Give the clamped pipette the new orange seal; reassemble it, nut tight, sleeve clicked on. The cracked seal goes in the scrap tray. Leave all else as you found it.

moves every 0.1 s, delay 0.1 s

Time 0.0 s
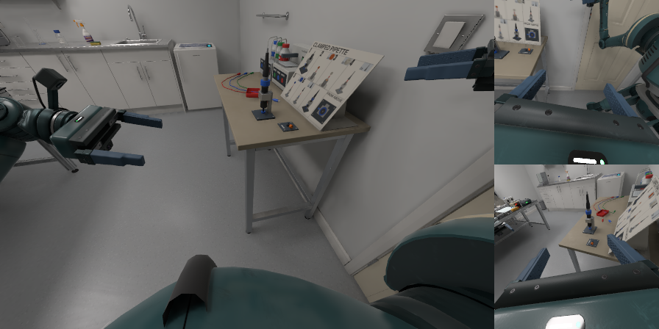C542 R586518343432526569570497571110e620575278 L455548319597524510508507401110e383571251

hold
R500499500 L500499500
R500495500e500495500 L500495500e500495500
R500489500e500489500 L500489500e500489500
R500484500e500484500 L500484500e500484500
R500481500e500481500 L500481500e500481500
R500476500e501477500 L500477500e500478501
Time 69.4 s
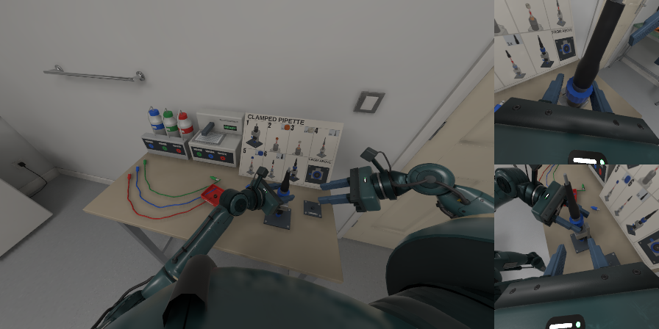C542 R556595324430564532541500591042e629567240 L535614337580539547551500414048e447609254

L497500488
L511500495
L521500505e514495510
L526500511e514490519
L527500512e515489519
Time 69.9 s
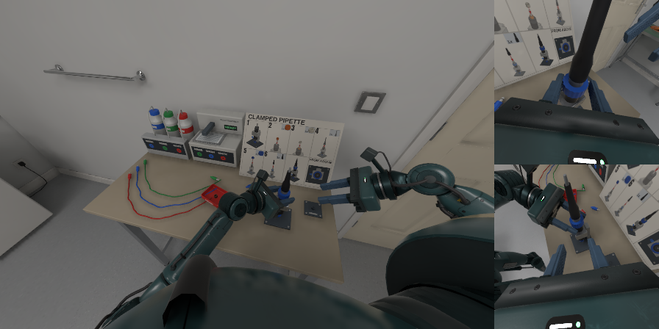C542 R556595324430564532541500591042e630567240 L538614337579539548552500414047e449609252

L516500512e515492513
L503500513e508495508
L489500505e495500501
L479500495
L474500489
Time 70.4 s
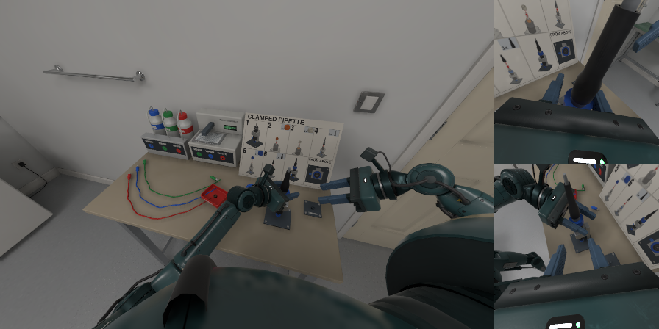C542 R556596324430564532541500591042e629567240 L540614340579539547551500414047e451607257

L473500488
L483500488
L497501488
L511501495
L521500505
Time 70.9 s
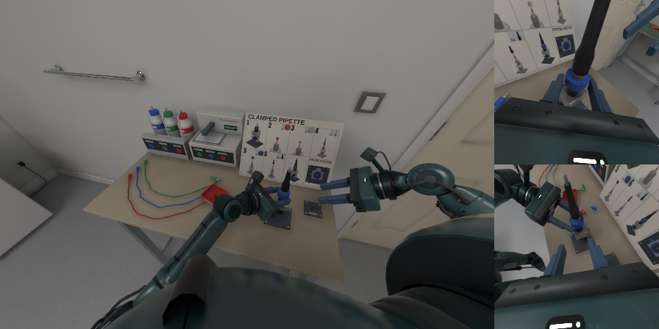C542 R556595324430564532541500591042e630567240 L535614335579539548552500414047e447610251

L526500511e515490518
L527500511e514489520
L516500512e513492514
L503500512e508495509
L489500505
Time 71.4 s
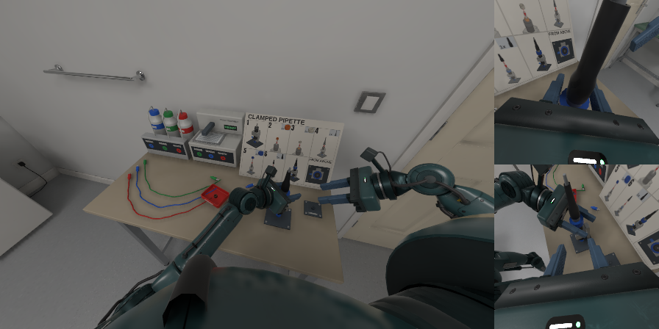C542 R556595324430564532541500591042e629567240 L543614341579539547551500414046e453606257

L480500495
L481500494
hold
hold
hold
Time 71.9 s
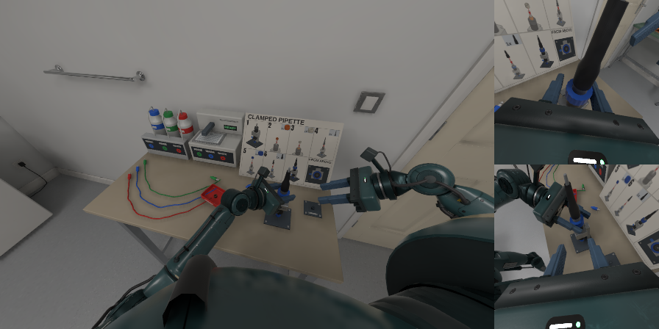C542 R556595324430564532541500591042e629567240 L538614339580539547551499414047e450608255

L487500498
L479500492
L485500488
L499500489
L514501497
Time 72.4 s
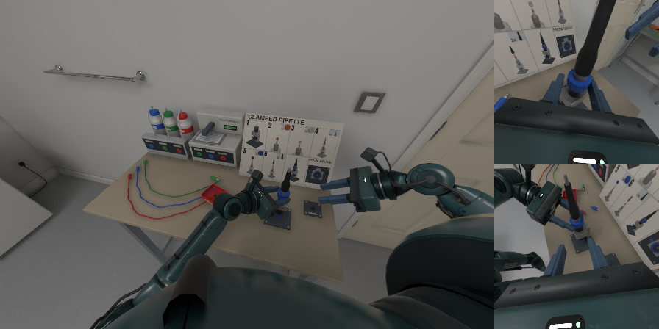C542 R556595324430564532541500591042e630567240 L534614335579539547551500414046e447610251

L522500507e514494511
L527500511e514490519
L525500511e514489519
L514500511
L502500511
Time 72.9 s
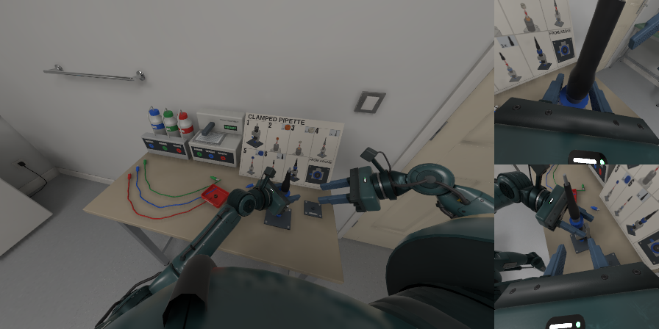C543 R556596324430564532541500591042e630567240 L543615340579539547551500414047e452607257

L493500506
L490500499
L488500496
L487500496
L488500496
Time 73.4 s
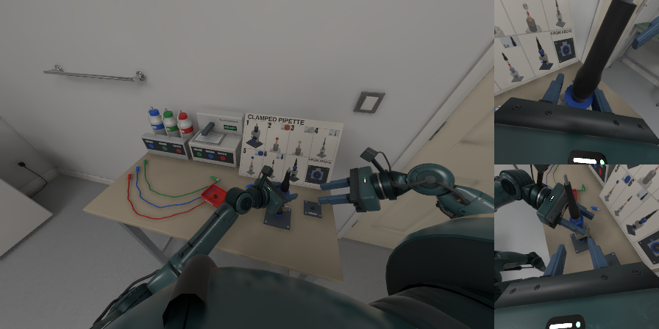C542 R556596324430564532541500591042e629567240 L540615340579539547551500414047e451606258

L487500496
L487501496
L486501495
L486501495500500501500
L487500495
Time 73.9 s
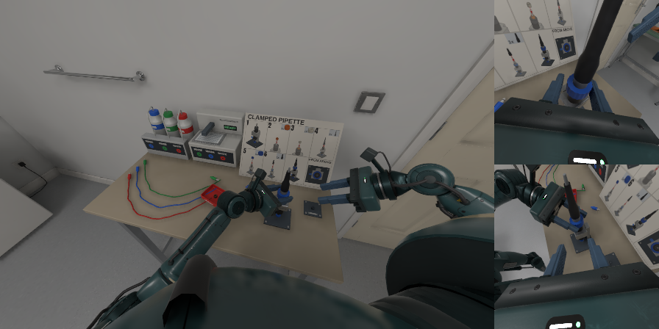C542 R556596324430564532541500591042e629567240 L535615337579539547551500414047e446609254

L494500493
L500501492e497503495
L507501495e502500500
L510500501
L512500504
